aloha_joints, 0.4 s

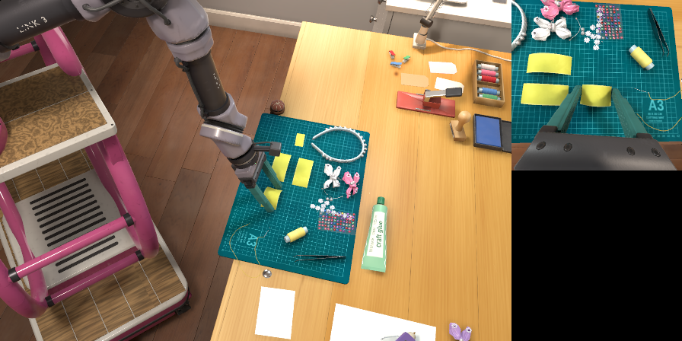R joints -67 63 -1 105 -147 21 -19, 521 462 18, 37 31 -88, 65 -76 0, 60. Camera 1060 72 1030, -50 31 -81, 52 85 1
[-1.170, 1.101, -0.018, 1.833, -2.560, 0.369, -0.334, 0.75]

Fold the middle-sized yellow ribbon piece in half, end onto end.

[-1.166, 1.102, -0.014, 1.835, -2.568, 0.377, -0.334, 0.65]
